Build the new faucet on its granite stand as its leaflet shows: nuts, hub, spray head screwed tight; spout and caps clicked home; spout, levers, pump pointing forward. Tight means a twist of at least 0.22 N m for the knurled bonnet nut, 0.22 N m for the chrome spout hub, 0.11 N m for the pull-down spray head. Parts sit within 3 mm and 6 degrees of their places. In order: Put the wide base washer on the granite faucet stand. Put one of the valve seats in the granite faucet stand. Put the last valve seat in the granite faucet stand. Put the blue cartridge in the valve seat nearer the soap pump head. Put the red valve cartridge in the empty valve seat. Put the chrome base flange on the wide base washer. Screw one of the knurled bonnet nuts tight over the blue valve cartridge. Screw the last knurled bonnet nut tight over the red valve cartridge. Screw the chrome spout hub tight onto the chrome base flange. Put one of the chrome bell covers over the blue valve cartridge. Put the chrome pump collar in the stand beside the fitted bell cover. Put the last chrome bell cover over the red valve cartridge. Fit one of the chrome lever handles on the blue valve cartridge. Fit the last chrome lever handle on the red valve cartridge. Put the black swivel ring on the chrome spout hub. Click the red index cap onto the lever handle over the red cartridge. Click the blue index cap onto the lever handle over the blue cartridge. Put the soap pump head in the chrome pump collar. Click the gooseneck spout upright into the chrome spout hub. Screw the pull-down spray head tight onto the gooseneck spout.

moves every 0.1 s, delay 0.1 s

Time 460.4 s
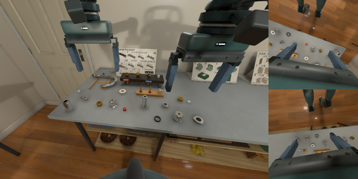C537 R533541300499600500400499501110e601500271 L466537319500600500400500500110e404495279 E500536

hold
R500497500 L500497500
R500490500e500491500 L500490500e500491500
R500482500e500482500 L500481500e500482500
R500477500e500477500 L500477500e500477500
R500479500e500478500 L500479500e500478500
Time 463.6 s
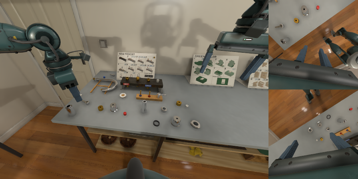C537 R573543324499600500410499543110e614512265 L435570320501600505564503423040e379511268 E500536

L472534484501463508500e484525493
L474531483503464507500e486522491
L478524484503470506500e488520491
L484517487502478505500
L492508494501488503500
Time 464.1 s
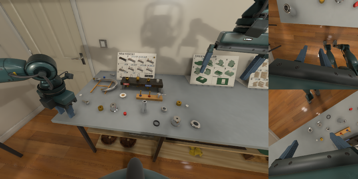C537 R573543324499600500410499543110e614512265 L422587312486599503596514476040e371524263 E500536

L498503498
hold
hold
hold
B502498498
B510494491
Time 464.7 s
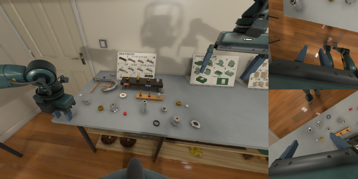C537 R573543324499600500410499543110e614512265 L420589310483599502598517486040e370525263 E500536

B520487480
B531479469
B540473461
B546468454
B550465450
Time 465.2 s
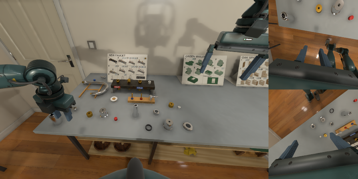C537 R573543324499600500410499543110e614512265 L420589310484599503598517486040e371525263 E500536

B553462447
B554462446
B551464448
B547466452
B542470458
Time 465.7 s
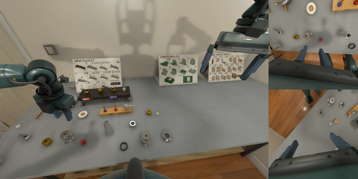C537 R573543324499600500410499543110e614512264 L420589310483599502598517486040e370525262 E500536

B534477466
B524484476
B513491487
hold
hold
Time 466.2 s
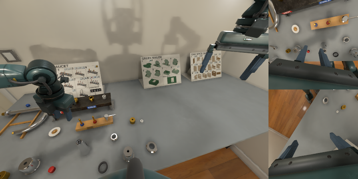C537 R573543324499600500410499543110e614512264 L420589310483599502598517486040e370525262 E500536

hold
hold
hold
hold
hold
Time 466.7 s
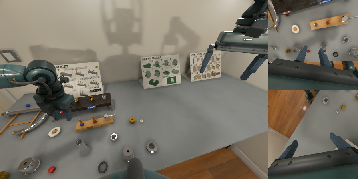C537 R573543324499600500410499543110e614512265 L420589310483599502598517486040e370525263 E500536

E501500
E516501
E544503
E579506
E610509
E628510
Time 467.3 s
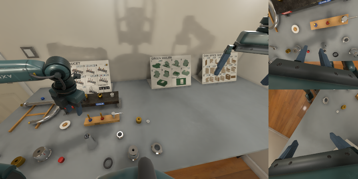C538 R586543312499600500417499555110e618511248 L432588320484599505595517472040e377525280 E508537

E628510
E611509
E578507
hold
hold
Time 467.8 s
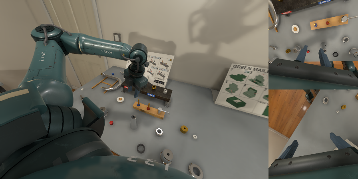C540 R619542245500600501463499593110e608510174 L497587340490599513562517423040e429523339 E543540

hold
hold
hold
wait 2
L495508509499499499500
L489517520498498499536e484521500
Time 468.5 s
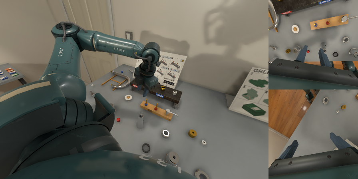C541 R620541237500600501470499595110e604510167 L504587339490599514556517419040e436523343 E547540

L484525529497497498500
L482528533497497498500
L480530535497497498500e478523494
L480530535497497498500e481521494
L480530535497497497500
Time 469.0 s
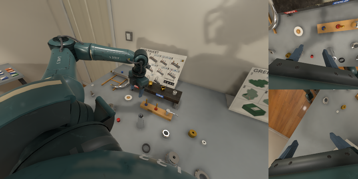C541 R620542237500600501470499595110e604510167 L497600354493599508561511421072e426535341 E547540

L481531535498497497500
L482533534498496497500
L483534533497496497500
L485533528497497498500
L488530521498498498500
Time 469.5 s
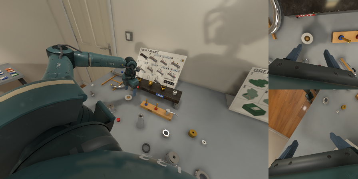C541 R620541237500600501470499595110e604510167 L486616372498600502566503425076e422541340 E547540

L493523513499498498500
L497516506
L499510502
L500507500
hold
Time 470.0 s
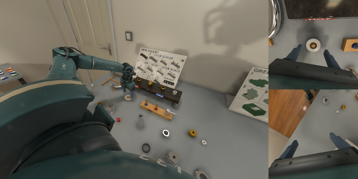C541 R620541237500600501470499595110e604510167 L483627378500600500568500427076e425543341 E547540

L500501500
hold
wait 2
L500510500
L500518500
Re500499500 L500518500e505508502
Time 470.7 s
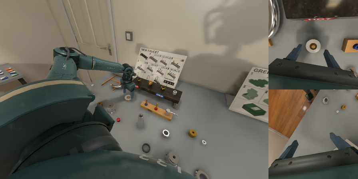C541 R620541237500600501470499595110e604510167 L483630378500600500568500427076e425543342 E547540

L500512500e503508501
L500506500
L501502501
hold
L500500500500500500492
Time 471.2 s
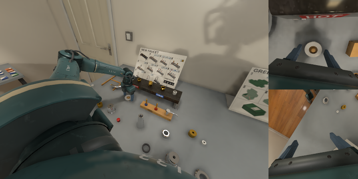C541 R620542237500600501470499595110e604510167 L483636378500600500568500427076e427546342 E547540

hold
hold
L500500500500500500492
hold
L500500500500500500492
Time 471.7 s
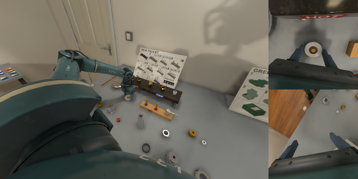C541 R620542237500600501470499595110e604510167 L483636378500600500568500427060e427546342 E547540

hold
L500500500500500500492
hold
hold
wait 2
L500487500500498500500
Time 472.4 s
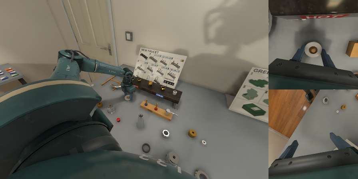C541 R620542237500600501470499595110e604510167 L483636378500600500568500427055e427546342 E547540

L502474500500494500500
L509464503500485500500
L517462506499477500500
L526463509499472500500
L531467510500471500500
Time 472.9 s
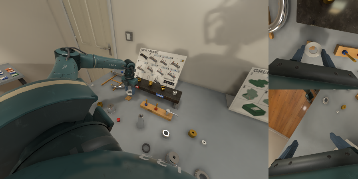C541 R620542237500600501470499595110e604510167 L488620380500600500584500446055e426543342 E547540

L534470511500471500500
L536472512500471500500
L538474513500471501500e537485509
L538476513501472500500
L539477513501472500500
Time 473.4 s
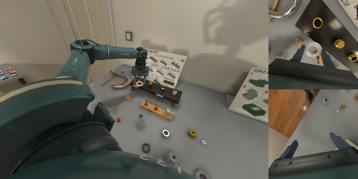C541 R620541237500600501470499595110e604510167 L506605386500600500600500496055e441538347 E547540

L539482513500472500500
L538491512500474500500
L532501510500478500500
L520508506501484500500
L508511503501489500500
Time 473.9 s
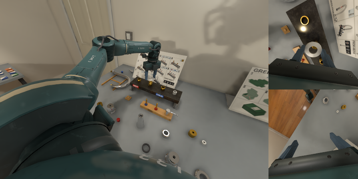C541 R620541237500600501470499595110e604510167 L525600392499600499591501541055e463535349 E547540

L501510502
L500507501
hold
L500501500500500500500
hold
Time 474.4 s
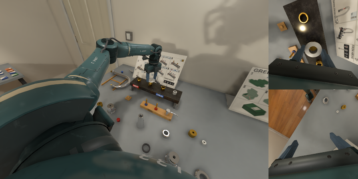C541 R620541237500600501470499595110e604510167 L526604393500600500588500547055e466537349 E547540

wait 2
L499507500
L499514500
L499520500
L500521500
L500519500
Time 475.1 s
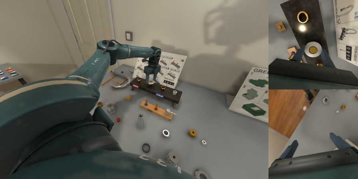C541 R620541237500600501470499595110e604510167 L525609393500600500588500547055e466539349 E547540

L500515500500500500500
L500508500
hold
L500500500
hold
L500500500500500500519
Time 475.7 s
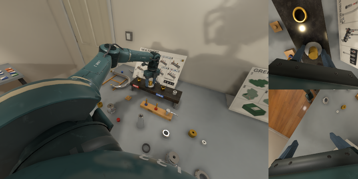C541 R620541237500600501470499595110e604510167 L525615393500600500588500547055e467542349 E547540

hold
hold
hold
hold
hold
L500498500
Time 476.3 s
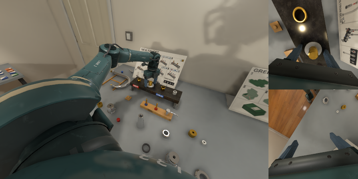C541 R620541237500600501470499595110e604510167 L525615393500600500588500547074e467542349 E547540

L500487500
L501475499
L504468494500502500500
L508470486500504500492
L517478473500507500500
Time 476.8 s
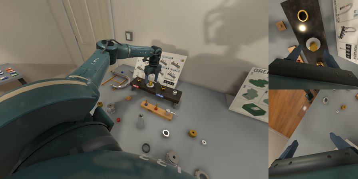C541 R620541237500600501470499595110e604510167 L527605391500600500589500545073e466538349 E547540

L524486461499509500492
L529493454499510500500e510489498
L529498454500510500492
L529503454500510500500
L529506454500510500492
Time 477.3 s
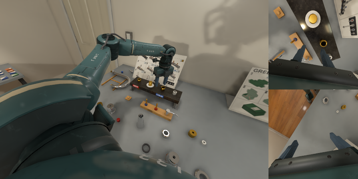C541 R620542237500600501470499595110e604510167 L540600370500600500595500530052e468533349 E547540

L528508454499510500500
L528510454499510500492
L529512454500510500500
L529513455500510500500
L528514455500510500500
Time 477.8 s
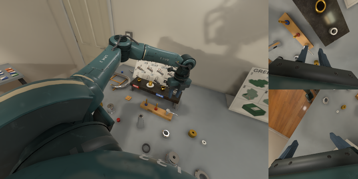C541 R620542237500600501470499595110e604510167 L555605346500600500599500512036e480533346 E547540

L527514456500510500500
L528514456500510500500e532505486
L528515455499510500500e534504483
L528516456499510500500e534507481
L528516456500510499500
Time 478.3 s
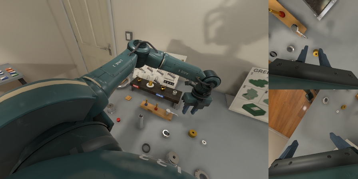C541 R620541237500600501470499595110e604510167 L570612323499600500600501494036e498536340 E547540

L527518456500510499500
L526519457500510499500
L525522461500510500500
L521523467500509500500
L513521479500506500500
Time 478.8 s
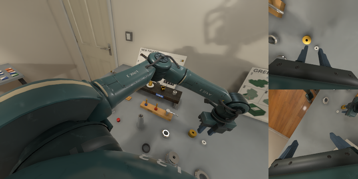C541 R620542237500600501470499595110e604510167 L584623301499600500597500476036e515543327 E547540

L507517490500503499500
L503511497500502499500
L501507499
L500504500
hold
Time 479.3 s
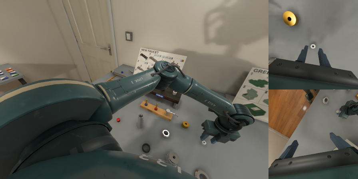C541 R620542237500600501470499595110e604510167 L586630297500600500596500471036e520549321 E547540

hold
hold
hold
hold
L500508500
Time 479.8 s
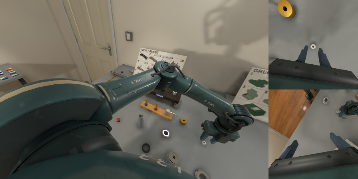C541 R620542237500600501470499595110e604510167 L586630297500600500596500471036e520549321 E547540

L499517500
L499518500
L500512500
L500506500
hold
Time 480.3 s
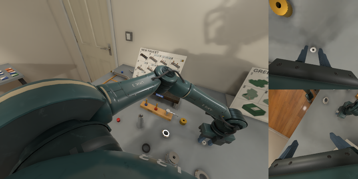C541 R620542237500600501470499595110e604510167 L586636297500600500596500471036e521553320 E547540

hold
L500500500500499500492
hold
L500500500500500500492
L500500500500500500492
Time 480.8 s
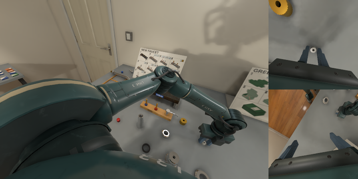C541 R620542237500600501470499595110e604510167 L586636297500600500596500472024e521553320 E547540

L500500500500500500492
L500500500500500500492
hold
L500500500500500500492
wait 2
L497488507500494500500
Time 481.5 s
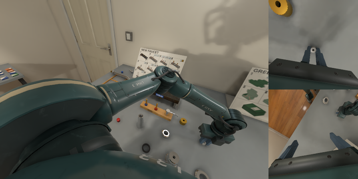C541 R620542237500600501470499595110e604510167 L586636297500600500596500471019e521553320 E547540

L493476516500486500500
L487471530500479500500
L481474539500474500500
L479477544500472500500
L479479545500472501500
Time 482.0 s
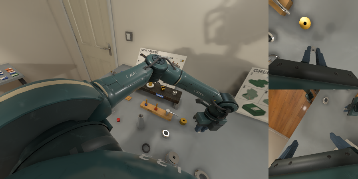C541 R620542237500600501470499595110e604510167 L580625310501600500600499504019e513546329 E547540

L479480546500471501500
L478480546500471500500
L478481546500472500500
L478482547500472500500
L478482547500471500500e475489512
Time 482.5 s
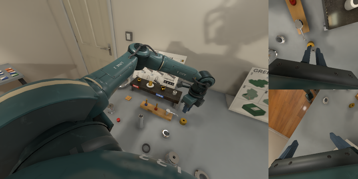C541 R620542237500600501470499595110e604510167 L568615334500600500585500553019e498539340 E547540

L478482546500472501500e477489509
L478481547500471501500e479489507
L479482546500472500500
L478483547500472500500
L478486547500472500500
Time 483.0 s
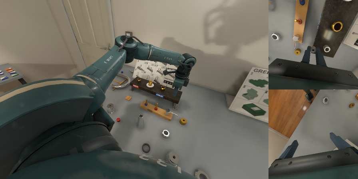C541 R620541237500600501470499595110e604510167 L557605358500600500547500588019e486533345 E547540

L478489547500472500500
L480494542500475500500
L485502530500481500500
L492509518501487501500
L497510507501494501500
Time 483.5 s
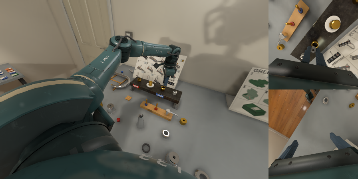C541 R620541237500600501470499595110e604510167 L547602379500600499506501600019e480534346 E547540

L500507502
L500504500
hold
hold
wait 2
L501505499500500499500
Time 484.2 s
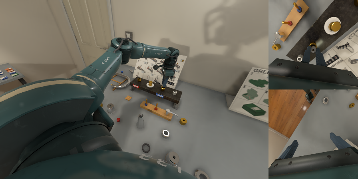C541 R620541237500600501470499595110e604510167 L547605380500600500503500600019e481536346 E547540

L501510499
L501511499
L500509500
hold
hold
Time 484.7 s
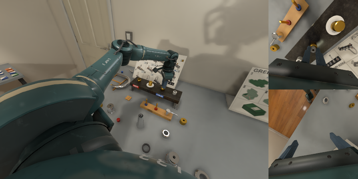C541 R620541237500600501470499595110e604510167 L547609379500600500503500600019e481537347 E547540

L500500500
hold
L500500500499500500517
hold
L500500500500500500500
hold
L499498500
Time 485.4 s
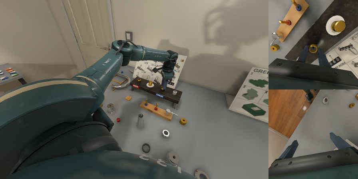C541 R620541237500600501470499595110e604510167 L547609379500600500503500600036e481538347 E547540

L494489501500501501500
L486481504500503502500
L469480508500505504500
L454486512500507505500
L446492514501508505500
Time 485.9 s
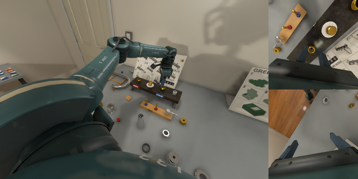C541 R620542237500600501470499595110e604510167 L540603381497600500507500600036e476534348 E547540

L445495515501508506500
L445498514501508506500
L444500514501508506500
L444503515501508506500e464498497
L444504515501508506500
